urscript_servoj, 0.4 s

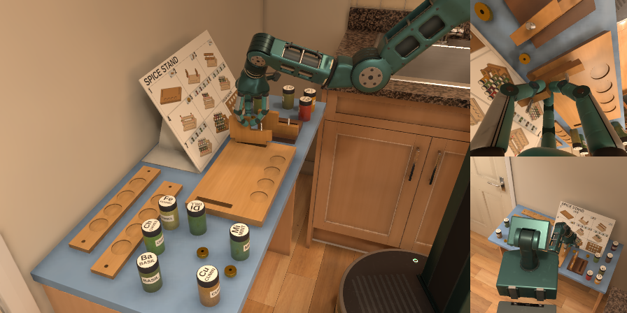R joints 14 34 72 -33 -87 -112, 577 -171 94, 9 6 -99, -12 99 5, 8, tips 0 -15 151, 8 5 151, -11 6 151. Torso joints 757. Base. Camera 643 846 680, -2 -82 -57, -100 4 -3
servoj([0.2392, 0.5954, 1.2534, -0.5729, -1.5168, -1.9597])
rq_move(241)
set_thumb([0.000, -0.015, 0.151])
set_index([0.008, 0.005, 0.151])
set_middle([-0.011, 0.006, 0.151])
set_torso([0.757])
set_base([0.000, 0.000, 0.0000])

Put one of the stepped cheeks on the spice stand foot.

servoj([0.1881, 0.5610, 1.2692, -0.6639, -1.4916, -1.9070])
rq_move(254)
set_thumb([-0.001, 0.000, 0.143])
set_index([0.006, 0.000, 0.149])
set_middle([0.004, -0.010, 0.139])
set_base([0.000, 0.000, -0.0001])
